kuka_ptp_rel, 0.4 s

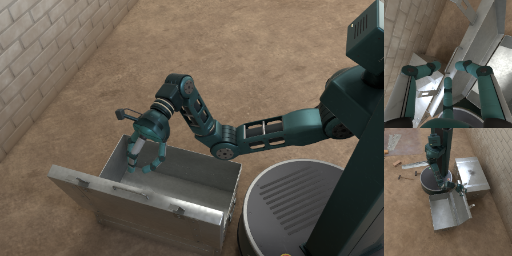R joints -60 59 97 61 -91 150, 212 561 624, -26 56 -79, 53 -60 -60, 35, tips 0 -26 152, 22 13 152, -22 13 152. Torso joints 52. Camera -403 708 1453, 60 -30 -74, -44 -90 1

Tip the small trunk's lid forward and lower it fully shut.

PTP_REL {A1 -0.06, A2 0.44, A3 -0.20, A4 -0.05, A5 -0.10, A6 0.21}
GRIP(35.6)
SET_torso({t1 -27.2})
